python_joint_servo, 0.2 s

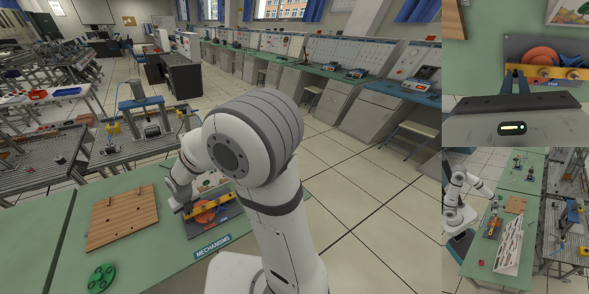R joints -56 20 127 0 33 -166, 288 339 95, 0 0 -100, 68 -73 0, 12. Torso joints 474. Base. Camera 7 161 715, 75 10 -65, 13 -99 0
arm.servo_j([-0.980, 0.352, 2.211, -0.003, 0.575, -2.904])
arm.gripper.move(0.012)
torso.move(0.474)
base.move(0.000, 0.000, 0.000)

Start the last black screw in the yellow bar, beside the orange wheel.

arm.servo_j([-0.981, 0.370, 2.217, -0.004, 0.549, -2.903])
arm.gripper.move(0.000)
